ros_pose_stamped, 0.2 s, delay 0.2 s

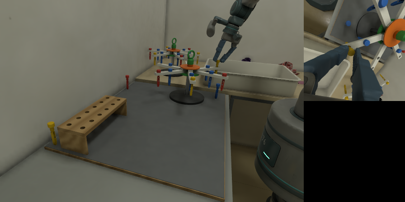R 330 -403 202, 30 5 -95, 95 8 30, 17. Base. Camera 485 648 409, 15 -90 -41, -98 -18 3
pose: {position: {x: 0.3298, y: -0.4030, z: 0.2021}, orientation: {x: 0.667, y: 0.729, z: 0.120, w: 0.097}}
gripper: {position: 0.0172}
base: {forward: 0.0000, left: 0.0000, turn_left: 0.000}

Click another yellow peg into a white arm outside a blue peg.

pose: {position: {x: 0.3296, y: -0.4020, z: 0.1738}, orientation: {x: 0.667, y: 0.729, z: 0.119, w: 0.097}}
gripper: {position: 0.0090}
base: {forward: 0.0000, left: -0.0001, turn_left: 0.000}
